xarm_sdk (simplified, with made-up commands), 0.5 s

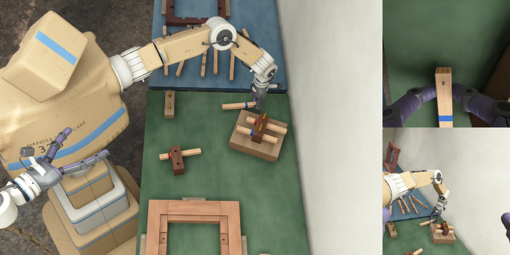R 293 3 587, -25 96 -10, 90 27 34, 126, tips 0 -74 146, 0 74 147. L 175 728 31, 1 -1 -100, 86 -51 1, 10, tips 0 11 144, 0 -15 146. Base. Camera 839 -90 1495, -42 31 -85, 56 83 3
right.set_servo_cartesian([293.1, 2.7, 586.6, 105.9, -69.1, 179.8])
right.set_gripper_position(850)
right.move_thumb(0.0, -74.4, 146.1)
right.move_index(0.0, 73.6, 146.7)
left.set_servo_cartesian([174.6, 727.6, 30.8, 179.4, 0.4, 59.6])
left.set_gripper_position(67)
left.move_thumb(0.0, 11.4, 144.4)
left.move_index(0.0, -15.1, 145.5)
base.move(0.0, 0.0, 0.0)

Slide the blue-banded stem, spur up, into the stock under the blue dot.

right.set_servo_cartesian([292.4, 2.5, 586.7, 105.6, -69.1, 180.0])
left.set_servo_cartesian([126.1, 665.8, 111.0, 165.3, 17.2, 73.3])
left.set_gripper_position(0)
left.move_thumb(0.0, -17.4, 126.2)
left.move_index(0.0, 28.7, 114.9)
base.move(0.0, 0.1, 0.0)
